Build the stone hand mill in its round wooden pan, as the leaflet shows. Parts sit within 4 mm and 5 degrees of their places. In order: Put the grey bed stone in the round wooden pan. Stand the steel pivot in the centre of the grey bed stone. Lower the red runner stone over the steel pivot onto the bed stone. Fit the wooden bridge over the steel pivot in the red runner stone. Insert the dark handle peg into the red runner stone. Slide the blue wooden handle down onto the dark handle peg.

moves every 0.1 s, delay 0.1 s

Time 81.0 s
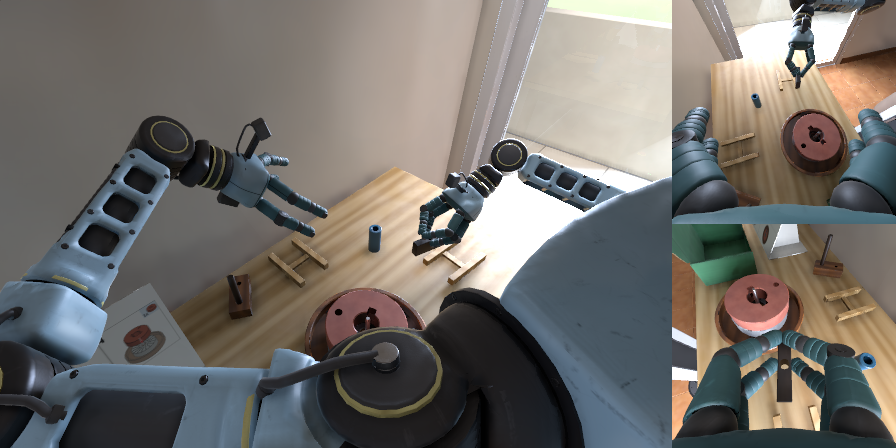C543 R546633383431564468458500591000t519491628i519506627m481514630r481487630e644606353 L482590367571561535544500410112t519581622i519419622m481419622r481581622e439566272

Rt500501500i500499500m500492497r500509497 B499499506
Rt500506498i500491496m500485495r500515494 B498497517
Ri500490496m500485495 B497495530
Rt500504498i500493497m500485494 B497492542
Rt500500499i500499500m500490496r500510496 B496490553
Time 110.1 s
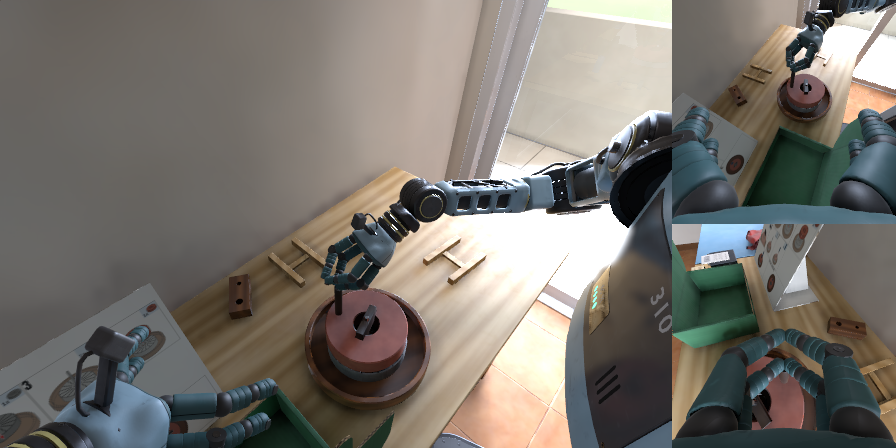C543 R496631354425556463455499590000t519495631i519508630m481506630r481494629e612607386 L461590291530561573592500462112t519581622i519419622m481419622r481581622e491567192

R504489502t500499499i500499499m500501500r500499500
R506482505t500493500i500505500m500507501r500493501
R512482513500499500500t500489500i500509501m500511501r500489501
R516489521501497499500
R520503534501495498500t500490501i500510501m500510501r500490501
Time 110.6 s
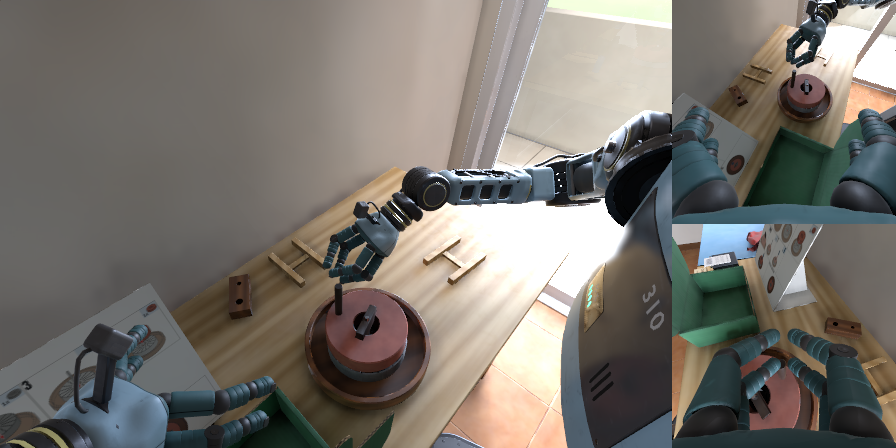C543 R498626357426556463455500589010t519487631i519513631m481514631r481486631e614605388 L460590292530561573592500462112t519581622i519419622m481419622r481581622e491566192

R521514544502494497500i500507500
R523522551502493497500t500496500m500504500r500496500
R524525553502493496500t500494500i500506500m500506500r500494500
R524526553502493496500i500506500m500506500
R524526553503493496500t500496500i500504500m500504500r500496500
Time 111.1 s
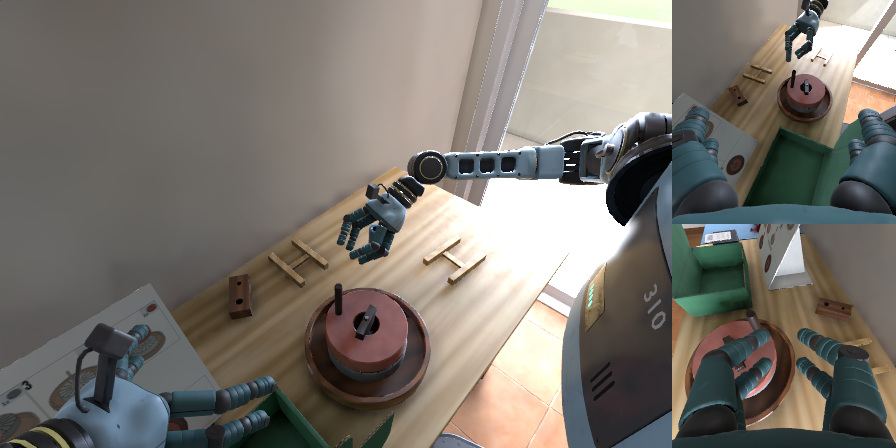C543 R508635379433561457446500584032t519476631i519524631m481524631r481476631e620595393 L461590292530561573592500462112t519581622i519419622m481419622r481581622e491566192

R524526553503493496500
R524526553503492496500t500495500i500505500m500505500r500495500
R524526553503492496500t500495500i500505500m500505500r500495500
R524527553503492496500t500495500i500505500m500505500r500495500
R524527553503493496500t500496500i500505500m500504500r500495500
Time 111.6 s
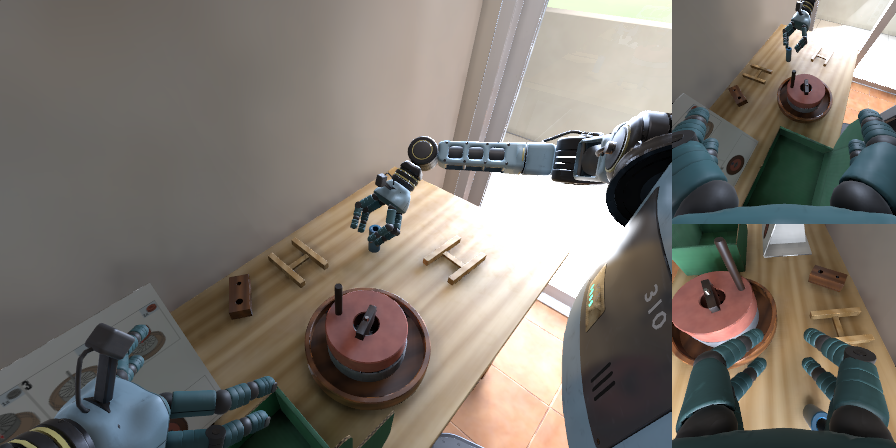C543 R516645401441565452437500578043t519470631i519529631m481529631r481471631e618596394 L461590292530561573592500462112t519581622i519419622m481419622r481581622e491566192

R523527551503493496500m500503500r500497500
R521524545503494496500
R517520537503495496500i500501500
R511513524503496497500
R506507513
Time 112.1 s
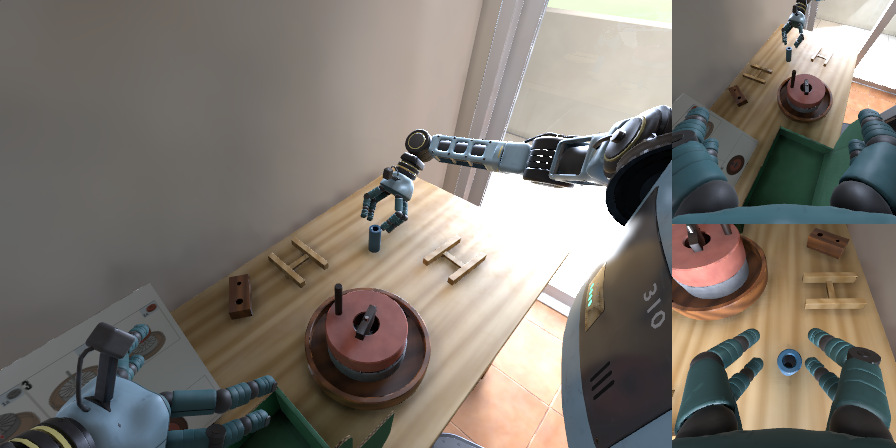C543 R524655421448569450430500572049t519467631i519533631m481532631r481468631e606597395 L461590292530561573592500462112t519581622i519419622m481419622r481581622e491566192

R503503504
R502501501
hold
hold
hold
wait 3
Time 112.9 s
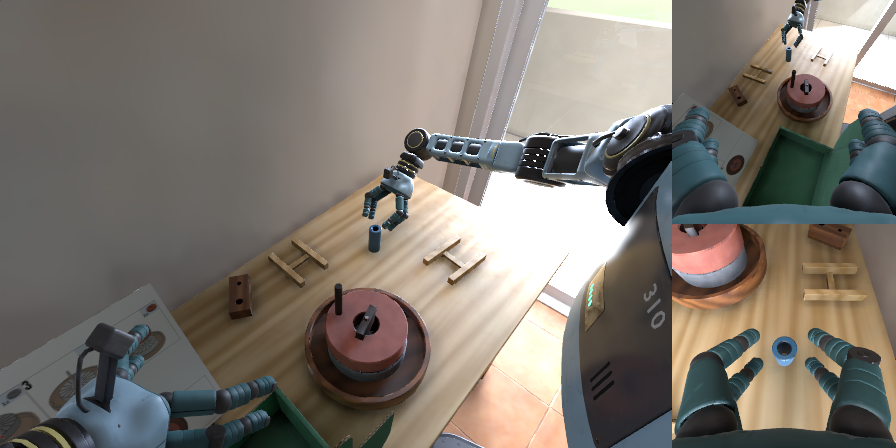C543 R525657424450571450429500571049t519467631i519533631m481533631r481468631e602597396 L461590292530561573592500462112t519581622i519419622m481419622r481581622e491566192

R500499499
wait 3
R500502498
R499505497
R496512494
R493518493
R492520492
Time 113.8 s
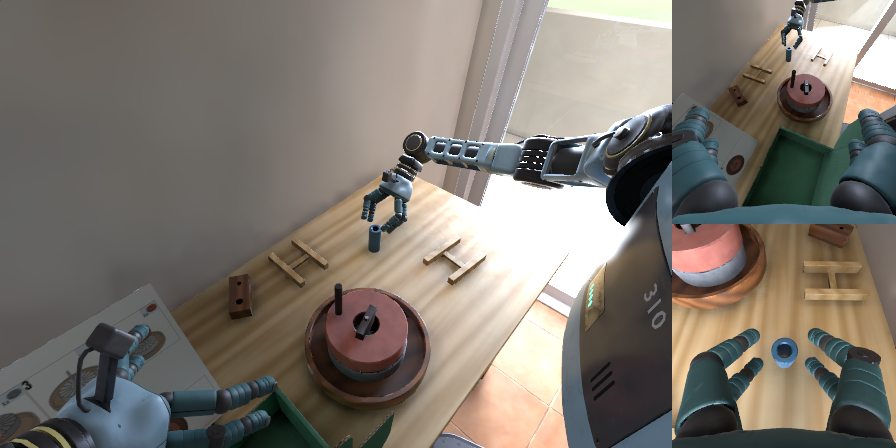C543 R524660422450570450429500570049t519467631i519533631m481533631r481468631e600599395 L461590292530561573592500462112t519581622i519419622m481419622r481581622e491566192

R492517492
R495511494
R497506496
hold
hold
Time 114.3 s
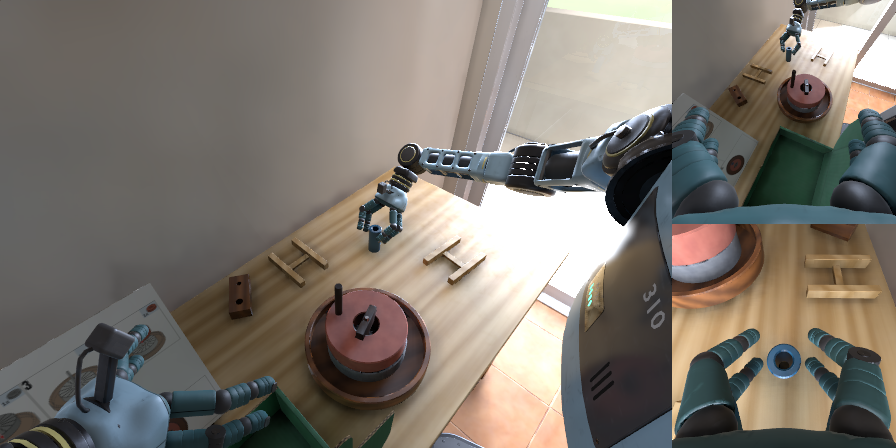C543 R522665420450570450429500571049t519467631i519533631m481533631r481468631e597601394 L461590292530561573592500462112t519581622i519419622m481419622r481581622e491566192

hold
Rt500512500i500488500m500488500r500512500
hold
Rt500513500i500488500m500488500r500513500
Rt500509500i500488500m500488500r500512500
Rt500502499i500497499m500496499r500504499
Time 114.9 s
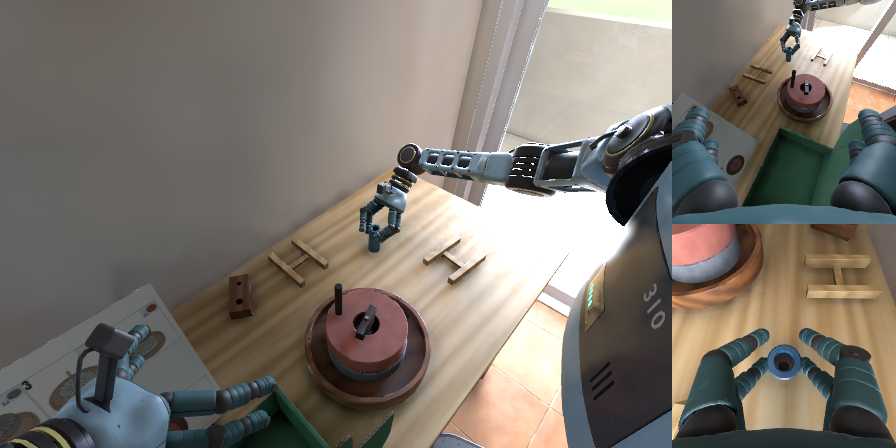C543 R522665420450571450429500571027t519479631i519522631m481523631r481477632e597601394 L461590292530561573592500462112t519581622i519419622m481419622r481581622e491566192

Rt500502498i500495497m500491496r500509496
Rt500503497i500493496m500487494r500513494
Rt500504498m500487495
hold
Rt500501500m500488496
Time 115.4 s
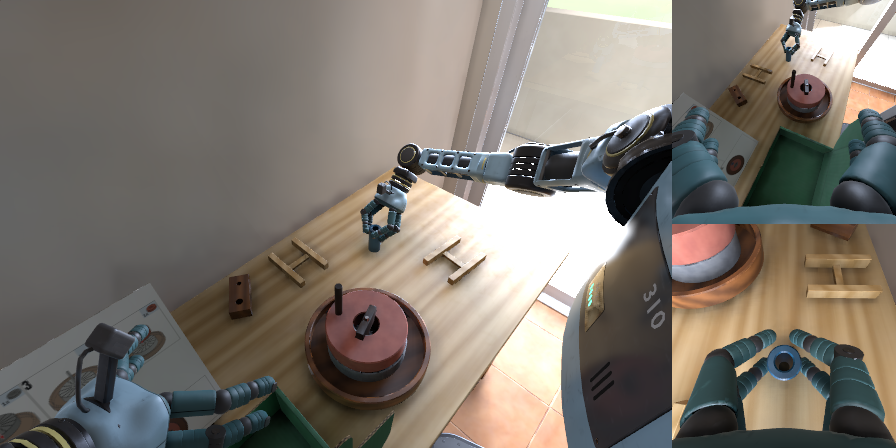C543 R522665420450571450429500571009t519486629i519512628m481522631r481478631e597601394 L461590292530561573592500462112t519581622i519419622m481419622r481581622e491566192

hold
Ri500501500
Ri500501500
hold
hold
hold
Ri500499500
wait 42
R501497499
R501492499
R501484499
R501477499
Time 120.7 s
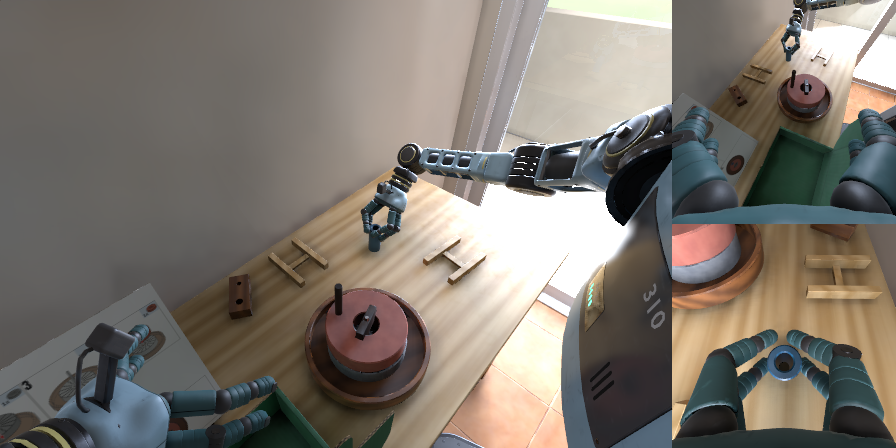C543 R521665420450571450429500571008t519486629i519511627m481522631r481478631e597601394 L461590292530561573592500462112t519581622i519419622m481419622r481581622e491566192

R501471499
R501472499
R501478499
R501487499
hold
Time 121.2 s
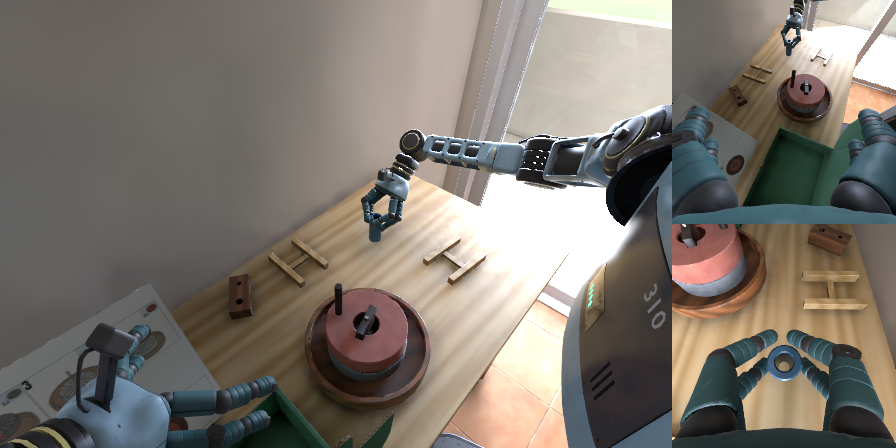C543 R522654420450571450429500571008t519486629i519511627m481522631r481478631e603598396 L461590292530561573592500462112t519581622i519419622m481419622r481581622e491566192

hold
hold
hold
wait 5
R499497496
R498495492500501500500
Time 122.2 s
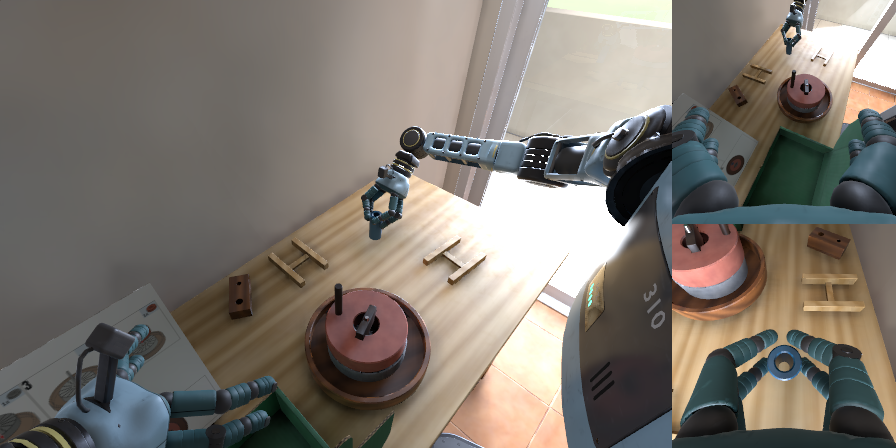C543 R522653420450571450429500571008t519486629i519511627m481522631r481478631e603597396 L461590292530561573592500462112t519581622i519419622m481419622r481581622e491566192

R493488483500502500500
R489482472500503500500e517494501
R484474460500503500500
R481470451500504500500
R478466446500504500500
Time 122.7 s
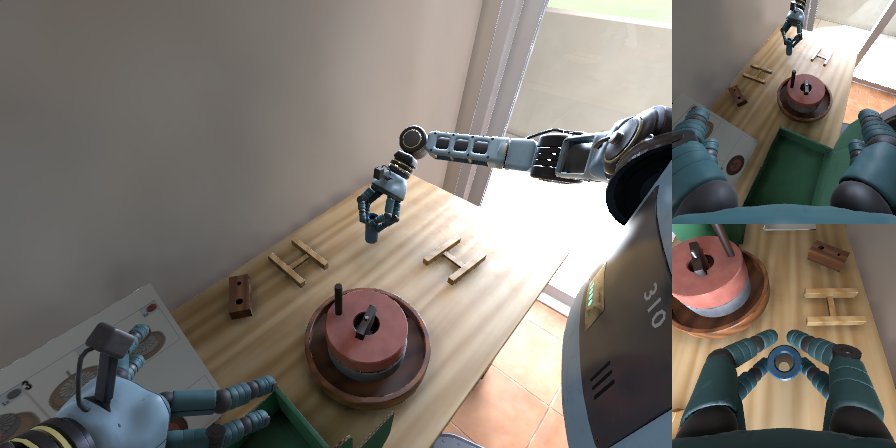C543 R516645408448571452432500573008t519486629i519511627m481522631r481478631e611595396 L461590292530561573592500462112t519581622i519419622m481419622r481581622e491566192

R477465444500504500500
R476464443499504500500
R477465443499504500500
R477464444499505501500
R477465444500505501500
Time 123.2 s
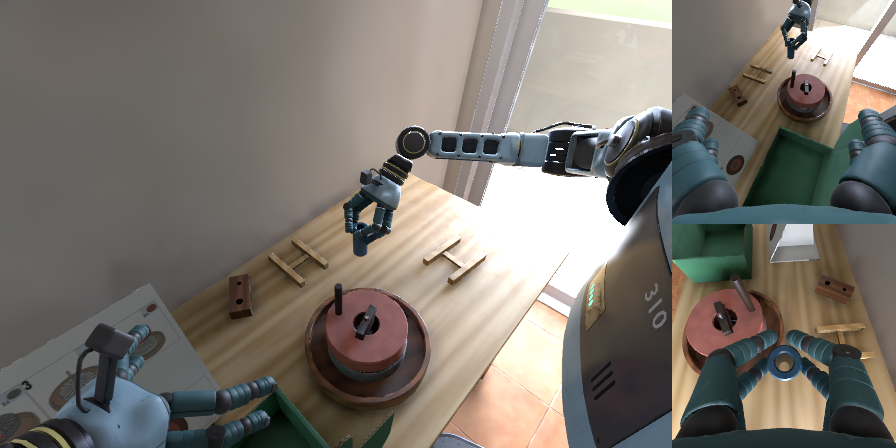C543 R507631383446572456437500578008t519486629i519511627m481522631r481478631e613593397 L460590292530561573592500462112t519581622i519419622m481419622r481581622e491566192

R477464444500505501500
R477465445500504501500
R478467448499504501500
R480472453499504500500
R485482463
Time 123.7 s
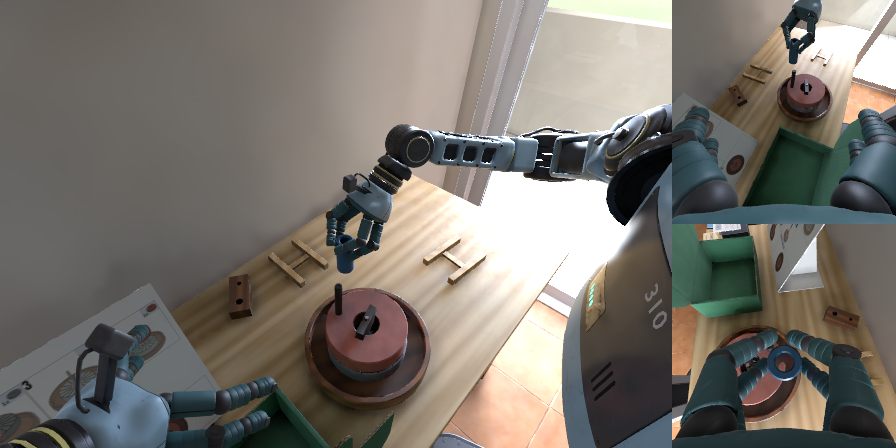C543 R498617360443572460443500582008t519486629i519510627m481522631r481478631e602597396 L460590292530561573592500462112t519581622i519419622m481419622r481581622e491566192

R490493475500502500500
R496502486
R499507494
hold
R501504500
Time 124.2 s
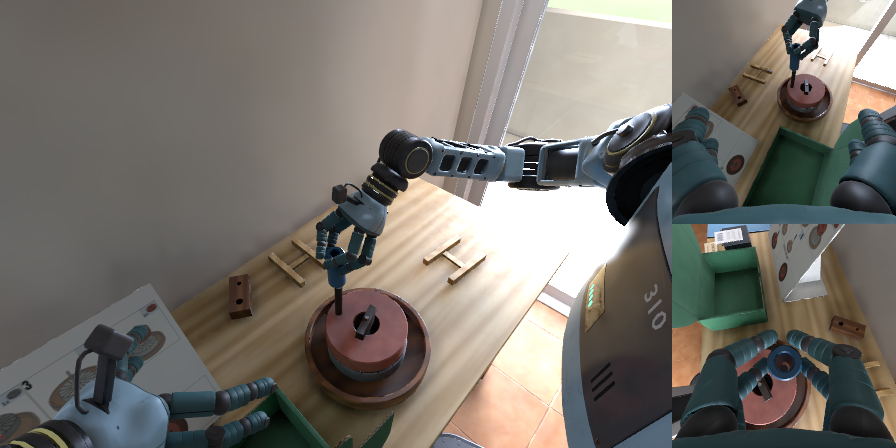C543 R495616353442572461444500583008t519486629i519510627m481522631r481478631e597599395 L460590292530561573592500462112t519581622i519419622m481419622r481581622e491566192

hold
hold
R501500500
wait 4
R502500501
hold
hold
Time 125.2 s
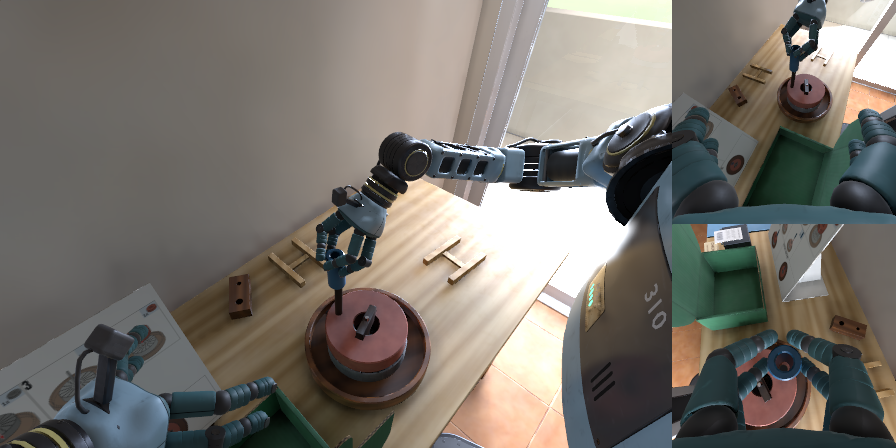C543 R495617353442572461444500583008t519486629i519510627m481522631r481478631e598599394 L460590292530561573592500462112t519581622i519419622m481419622r481581622e491566192

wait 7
Rt500502499i500497499m500484495r500516495
R502500500t500508496i500488494m500475489r500525489
R502502499t500511494i500484491m500470486r500530486
R503503499t500509496m500470486
R503504499t500504499i500494497m500473488r500527488
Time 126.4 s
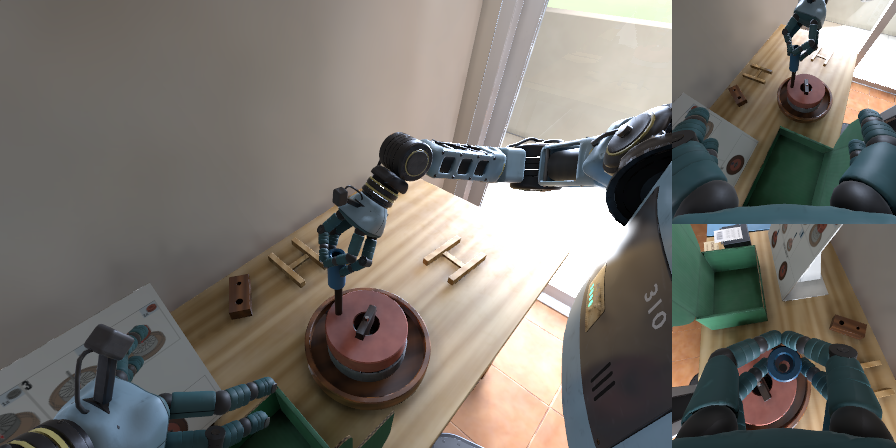C543 R495618353442572461444500583000t519492626i519503624m481521630r481479631e598599394 L460590292530561573592500462112t519581622i519419622m481419622r481581622e491566192

R502504500t500497502i500504502m500483494r500518494
R502506500t500490504i500513505m500493498r500507498
R501507500t500488503i500516505m500497499r500503499
R501508500t500499500i500502501m500485495r500515495
R501509500t500511495i500485493m500474489r500527489
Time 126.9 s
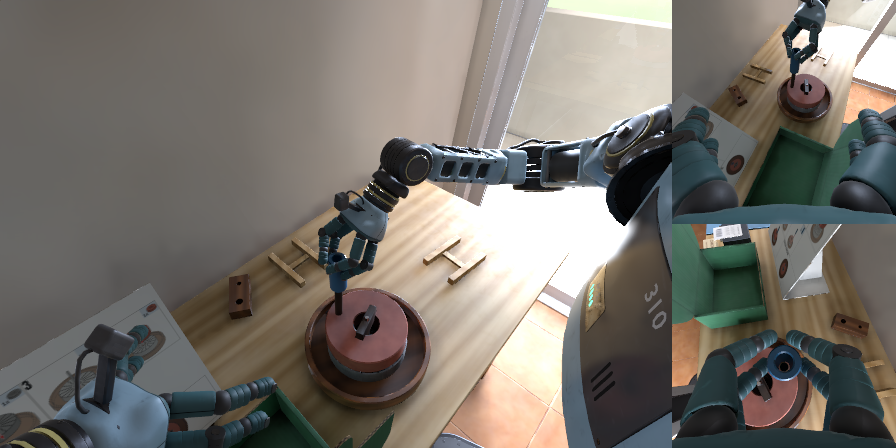C543 R496620353442572461444500583016t519482629i519515628m481523631r481478631e599600394 L460590292530561573592500462112t519581622i519419622m481419622r481581622e491566192

R502510500t500516493i500477489m500469486r500531485
R501510500t500511495i500483491r500530486
R501509500t500503499i500494497m500474489r500527488
Rt500496502i500504502m500483495r500517494
R500506499t500490504i500513505m500493499r500507498
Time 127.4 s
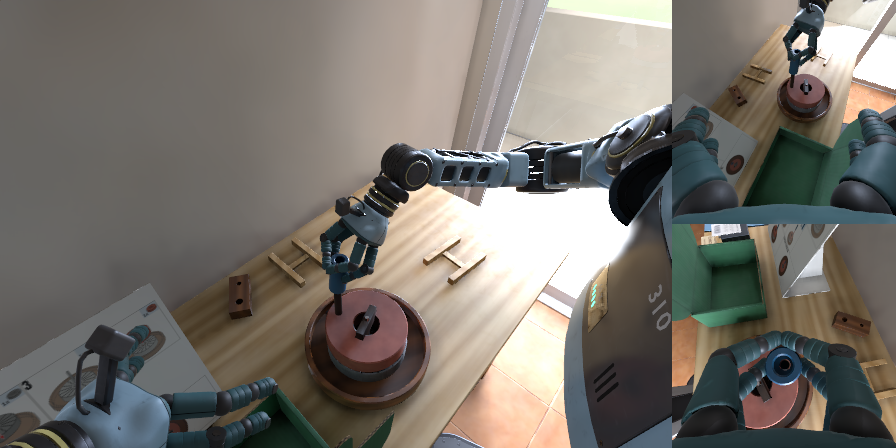C543 R496623353442572462444499583000t519492626i519503624m481521630r481479630e600600394 L461590292530561573592500462112t519581622i519419622m481419622r481581622e491566192

Rt500488504i500516505m500497500r500503499
Rt500499501i500503501m500485496r500514496
Rt500511495i500485493m500473489r500526489
Rt500516493i500478489m500469486r500531486
Ri500483491
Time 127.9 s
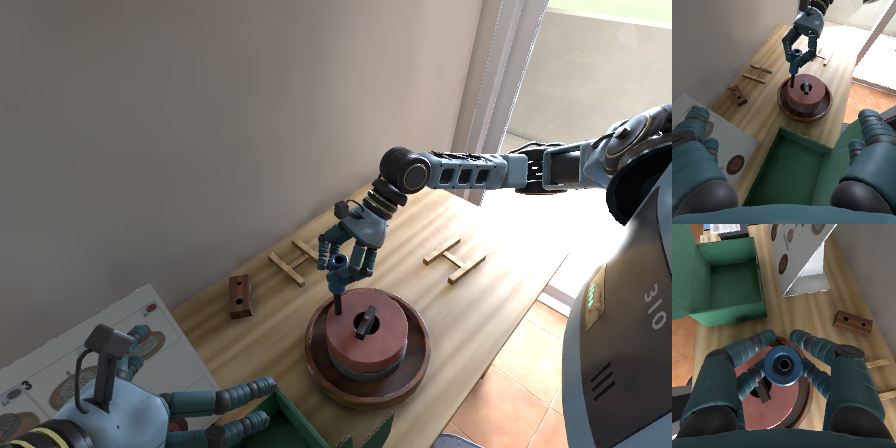C543 R496624353442572461444500583000t519490627i519506625m481522631r481479630e600601393 L460590292530561573592500462112t519581622i519419622m481419622r481581622e491566192

Rt500503499i500494497m500473488r500527488
R501500500t500496502i500504502m500483494r500518494
Rt500490504i500513505m500493498r500508498
Rt500488504i500516505m500497499r500503499
Rt500499500i500501500m500484495r500516495
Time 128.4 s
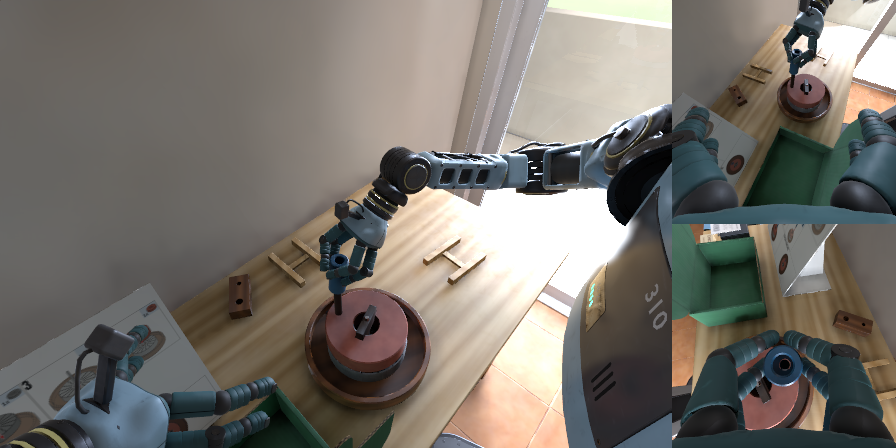C543 R496624353442572461444500583008t519486628i519510627m481522631r481478631e600601393 L460590292530561573592500462112t519581622i519419622m481419622r481581622e491566192

Rt500512495i500484492m500473488r500527488
Rt500516493i500478489m500469486r500531486
Rt500511495i500484492
Rt500503499i500494497m500473488r500528488
Rt500497502i500503502m500482494r500519494
Rt500490504i500512505m500492498r500509498
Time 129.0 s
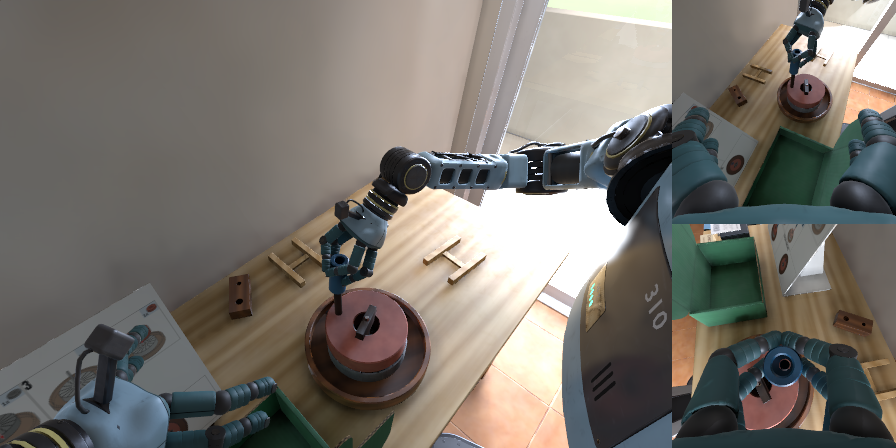C543 R496624353442572461444500583000t519491626i519504624m481521630r481478630e600601393 L461590292530561573592500462112t519581622i519419622m481419622r481581622e491566192

Rt500488504i500517506m500497499r500503499
Rt500497501i500504502m500487496r500514496
Rt500510496i500487494m500475490r500525490
Rt500516493i500477489m500469486r500531486
Ri500482491
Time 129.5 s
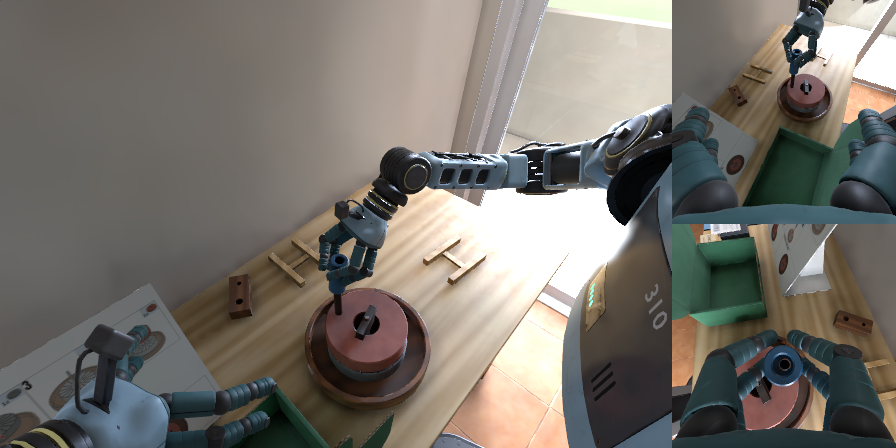C543 R496624353442572461444500583002t519489627i519507626m481522631r481478631e600601393 L460590292530561573592500462112t519581622i519419622m481419622r481581622e491566192

Rt500504499i500493497m500473488r500528488
Rt500502500i500496499m500476490r500525490
Ri500496498m500475489r500526489
Rt500495502i500505502m500485495r500515495
Rt500484503i500519505m500500499r500500499
Rt500480504i500525506m500508500r500492500
Rm500509501r500492501
Rm500508501r500493501
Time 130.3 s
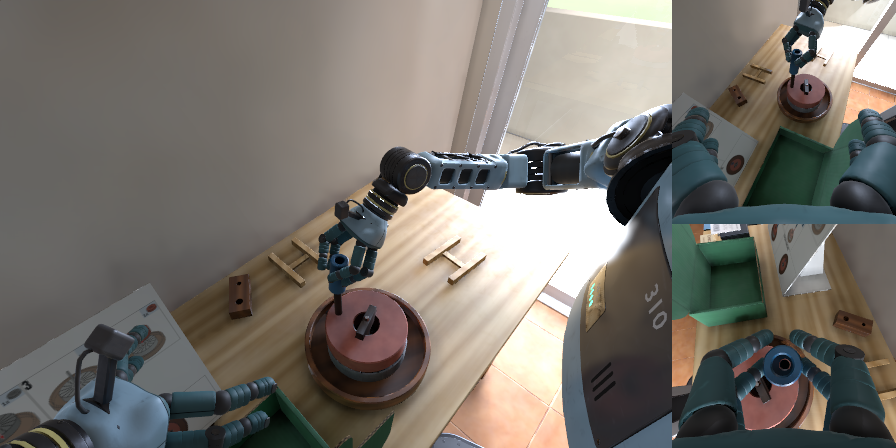C543 R496624353442572461444500583024t519478630i519518629m481524630r481476630e600601393 L460590292530561573592500462112t519581622i519419622m481419622r481581622e491566192

Rm500503500r500497500
hold
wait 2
R502499500499500501500
R502498500498500504500
R504496501495500508500
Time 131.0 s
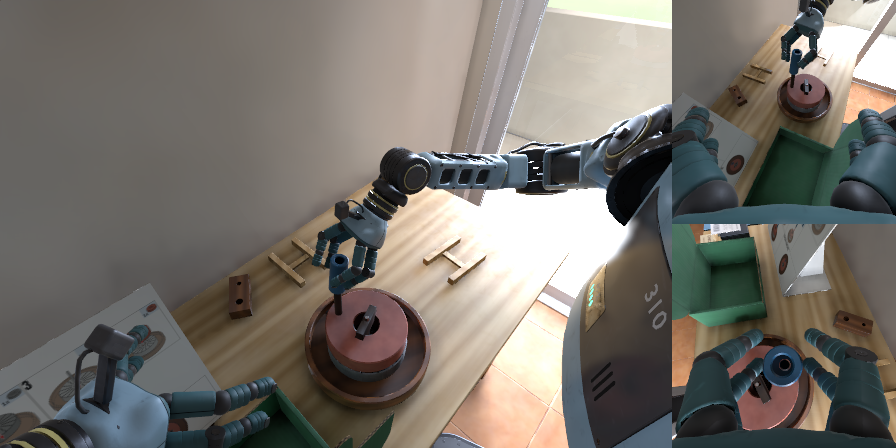C543 R496624353442572461444500583042t519471631i519529631m481530631r481470631e600601393 L460590292530561573592500462112t519581622i519419622m481419622r481581622e491566192

R505493502492500513500
R506492502489500517500
R506492503488500520500
R506494503487501521500
R506496503488501520500
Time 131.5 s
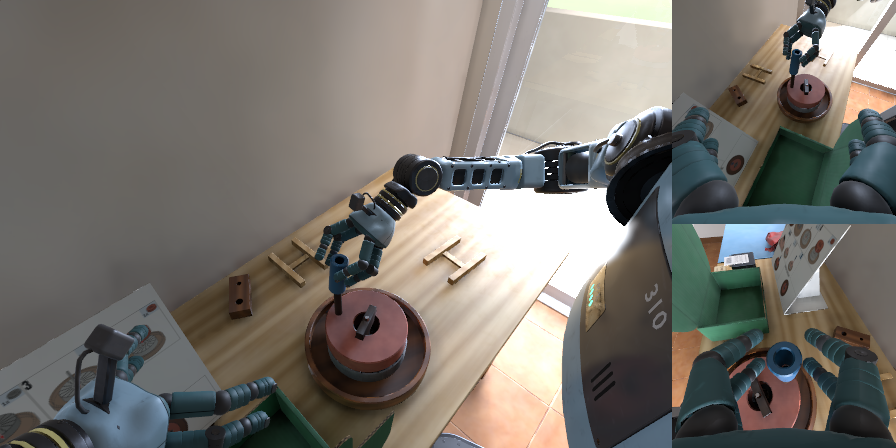C543 R497621354429551452444500583042t519471631i519529631m481530631r481470631e613600392 L461590292530561573592500462112t519581622i519419622m481419622r481581622e491566192

R505499503488501520500
R505500503488500519500
R504501503489501518500t500509500i500491500m500491500r500509500
R504501502492501514500t500512500i500488500m500488500r500512500
R503501501495501509500t500512500i500488500m500489500r500512500
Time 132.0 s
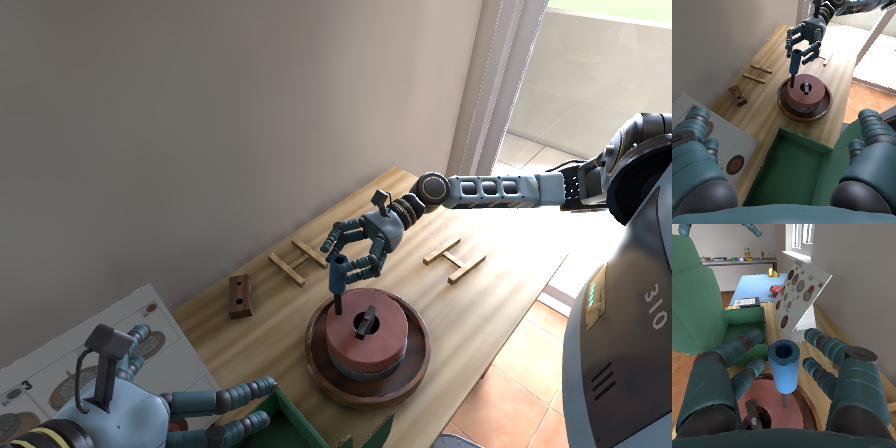C543 R499620355419520446445501583034t519475631i519525631m481526631r481474631e621609380 L461590292530561573592500462112t519581622i519419622m481419622r481581622e491566192

Rt500505500i500493500m500493500
R501500499499500502500t500505500i500495500m500501500r500499500
Rt500501500i500498500m500496499r500504499
Rt500504498i500494497m500490497r500510497
Rt500506497i500490495m500485495r500515495
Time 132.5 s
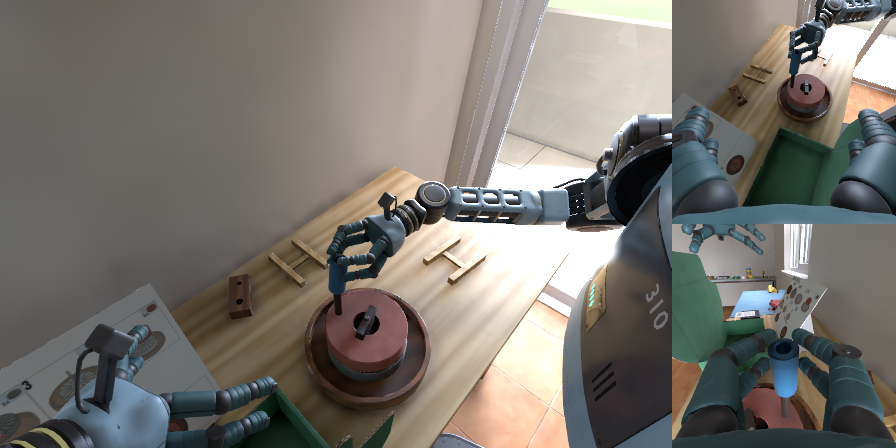C543 R499620355417514446445500584014t519485631i519515631m481523632r481477632e621611377 L460590292530561573592500462112t519581622i519419622m481419622r481581622e491566192

Rt500506497i500490496m500484495r500516495
hold
hold
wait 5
R500500500
R499500500
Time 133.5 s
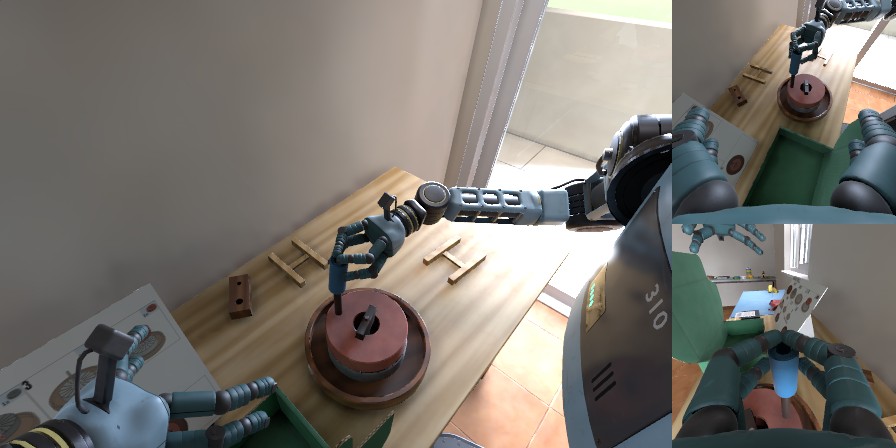C543 R499620355417514446445500584000t519491628i519506627m481522631r481478631e621611377 L461590292530561573592500462112t519581622i519419622m481419622r481581622e491566192

R498502500
R498504500
R498508500
R499511500
R500513500
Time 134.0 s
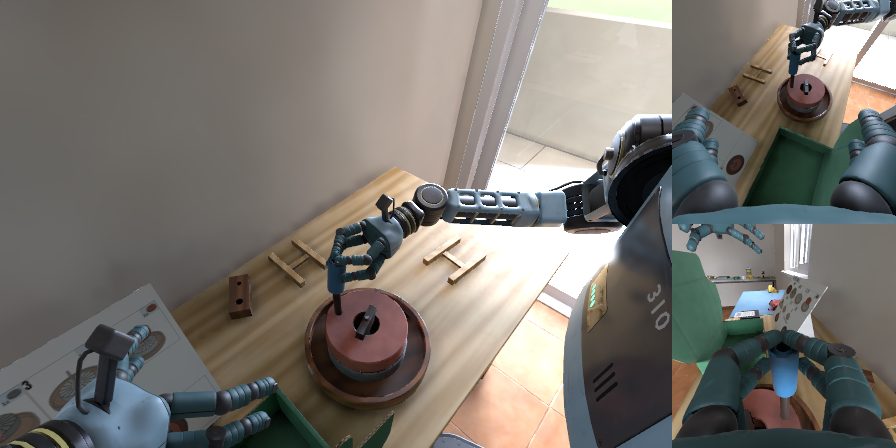C543 R498621355417513446445500584000t519491628i519505627m481522631r481478631e619612376 L461590292530561573592500462112t519581622i519419622m481419622r481581622e491566192

R501515500
R501514500
R501513500
hold
hold
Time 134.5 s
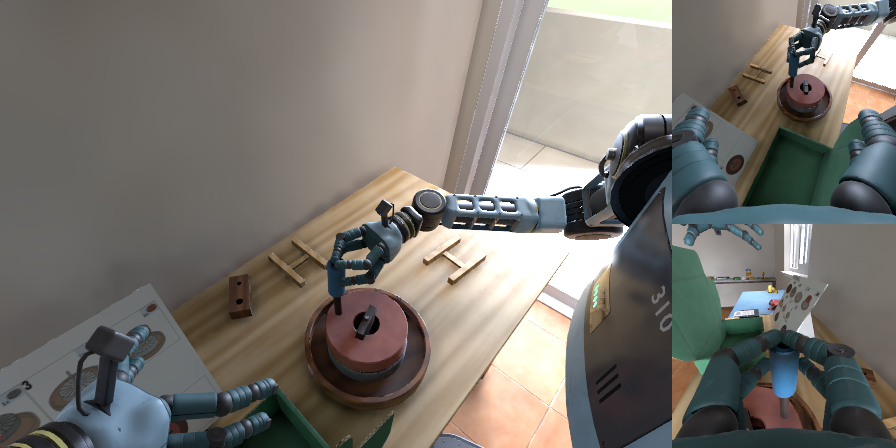C543 R498624355417513446445500584000t519491628i519505627m481522631r481478631e619613375 L461590291530561573592500462112t519581622i519419622m481419622r481581622e491566192

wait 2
R501509501
R501511501
R501516501
R501520501
R502525501
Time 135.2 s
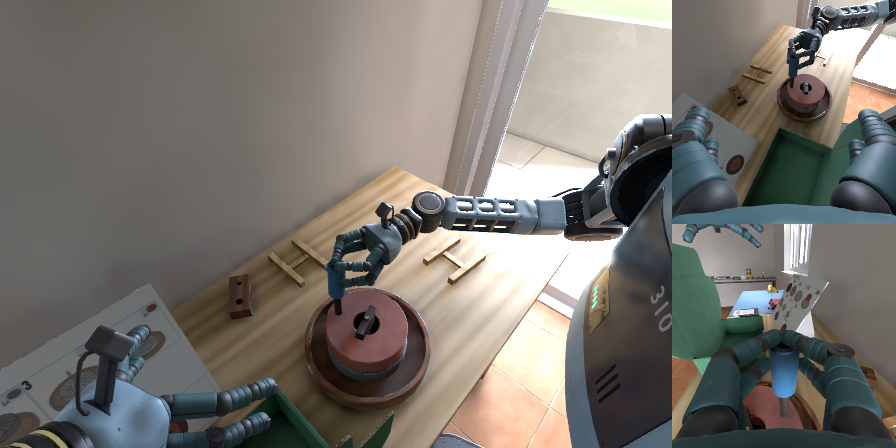C543 R498625355417512446445500584000t519491628i519505627m481522631r481478631e619614374 L461590291530561573592500462112t519581622i519419622m481419622r481581622e491566192

R502529501
R502533501
R502535501
R501534501
R501530500
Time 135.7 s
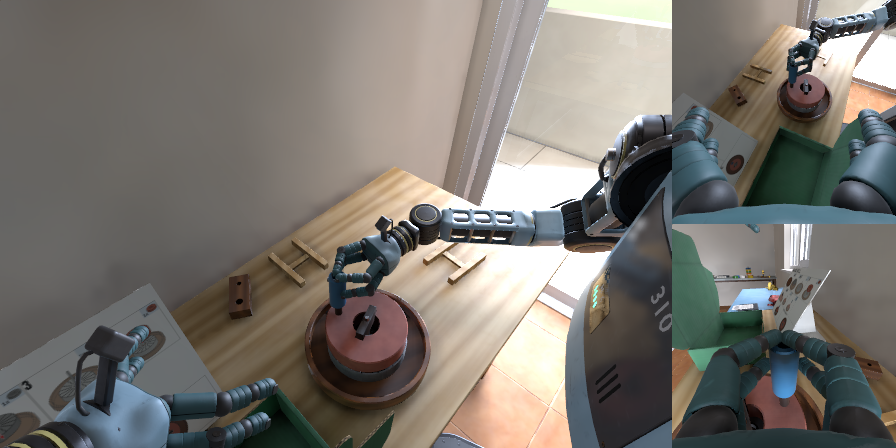C543 R498636355417512445445500584000t519491628i519505627m481522631r481478631e617618369 L461590291530561573592500462112t519581622i519419622m481419622r481581622e491566192

R500526500
R501522500
R501518500
R501518500
hold
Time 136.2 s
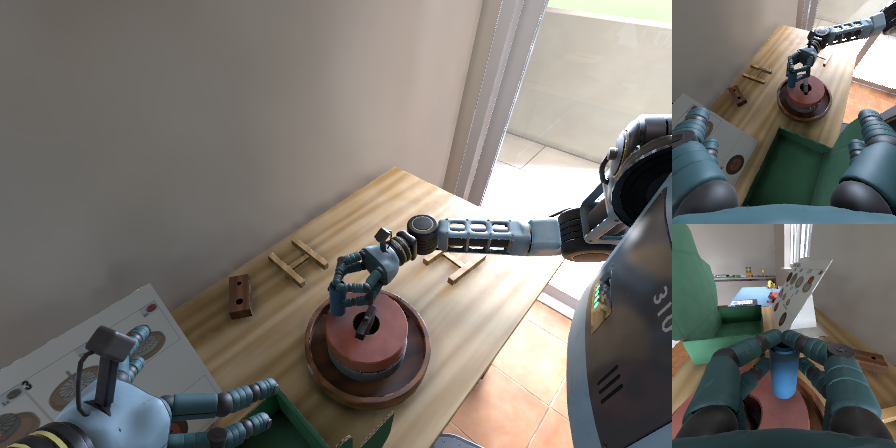C543 R498641355417511445445499584000t519491628i519505627m481522631r481478631e616619367 L461589291530561573592500462112t519581622i519419622m481419622r481581622e491566192

R500518501
R498502503500500500500
hold
hold
hold
